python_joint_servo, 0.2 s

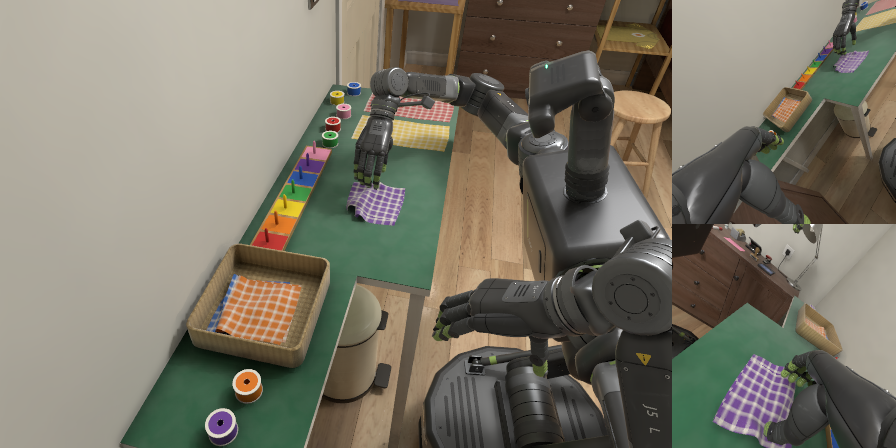R joints 89 77 -58 110 121 -76 -41, 436 -276 889, 0 9 -100, 25 96 9, 66, tips 15 6 125, 21 87 126, 4 88 126, -13 88 121, -28 90 109. L joints 126 84 -43 118 123 -110 20, 286 335 1083, 0 0 -100, -86 52 0, 96, tips 15 12 123, 21 -106 124, 4 -106 125, -13 -107 122, -28 -104 102. Torso joints 133. Base. Camera 446 702 1598, 7 -74 -67, -100 -9 -1
right.servo_j([1.555, 1.341, -1.009, 1.928, 2.116, -1.329, -0.713])
right.gripper.move(0.066)
right.move_thumb(0.015, 0.006, 0.125)
right.move_index(0.021, 0.087, 0.126)
right.move_middle(0.004, 0.088, 0.126)
right.move_ring(-0.013, 0.088, 0.121)
right.move_little(-0.028, 0.090, 0.109)
left.servo_j([2.201, 1.465, -0.749, 2.068, 2.148, -1.912, 0.353])
left.gripper.move(0.096)
left.move_thumb(0.015, 0.012, 0.123)
left.move_index(0.021, -0.106, 0.124)
left.move_middle(0.004, -0.106, 0.125)
left.move_ring(-0.013, -0.107, 0.122)
left.move_little(-0.028, -0.104, 0.102)
torso.move(0.133)
base.move(0.000, 0.000, 0.000)

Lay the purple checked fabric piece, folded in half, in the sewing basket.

right.servo_j([1.583, 1.262, -1.010, 1.938, 2.066, -1.372, -0.669])
right.move_thumb(0.015, 0.007, 0.125)
right.move_index(0.021, 0.087, 0.125)
right.move_little(-0.028, 0.089, 0.109)
